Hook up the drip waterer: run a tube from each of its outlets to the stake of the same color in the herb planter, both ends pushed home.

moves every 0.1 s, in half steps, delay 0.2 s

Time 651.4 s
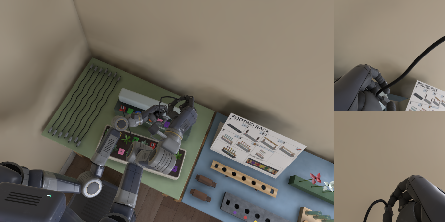C569 R526703337485545588587463533003t518533607i519557609m506545563r490542556l478542551e491763299 L525790349591529471469500405011t518471607i518436607m507456563r489457556l478459551e436798271

Lm500500506r500500504l501501506
Lt500503501
Lt500501500r500500502l501501504
Lt501501500l500500502
hold
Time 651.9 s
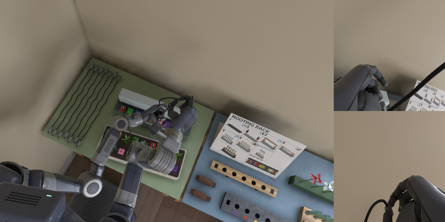C569 R526703337485545588587463533003t518533607i519557609m506545563r490542556l478542551e491763299 L525790349591529471469500405036t514488612i515418613m507457573r490458563l478461557e436798271

Lr500501501
hold
Lr500501501
hold
hold
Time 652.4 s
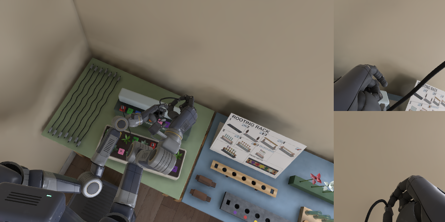C569 R526703337485545588587463533003t518533607i519557609m506545563r490542556l478542551e491763299 L525790349591529471469500405037t515489612i515418613m507456574r490460565l478461559e436798271

hold
L492498499
L484498501
L472500504
Rt500519488i504481487r500501500 L457498504e494508499
L448496504502500504500e494508499
L446492499505500512500e496506502
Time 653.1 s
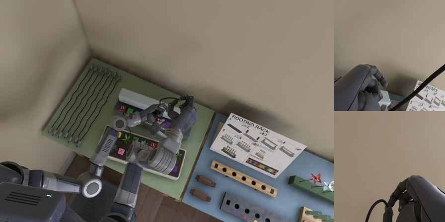C569 R526703337485545588587463533003t518533607i519557609m506545563r490542556l478542551e491763299 L522790349591529471469500405037t515489612i515418613m507456574r490460566l478461560e436800271

L450490496506502521500
L460486493508502527500
L467484491510500529500
L471484491510500529500
L475486492510500527500
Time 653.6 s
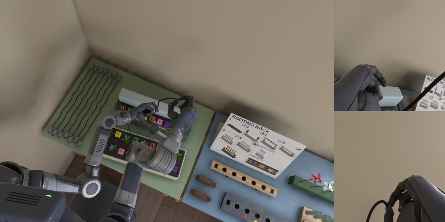C569 R526703337485545588587463533002t516534607i519557609m506545563r490543556l478542551e491763299 L509789349586543472469500405037t515489612i515418613m507456574r490460566l478461560e435801271

L476488494508500523500
L480490494507500517500
L484492495505500512500
L488494495503502510500
L492496497
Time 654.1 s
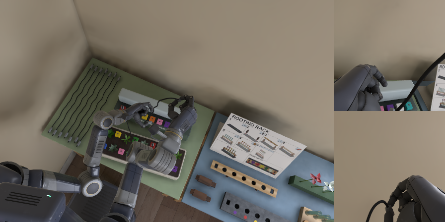C569 R526703337485545588587463533002t516534607i519557609m506545563r490543556l478542551e491763299 L502787348573564477469501405037t515489612i515418613m507456574r490460566l478461560e437798272

hold
hold
hold
hold
hold
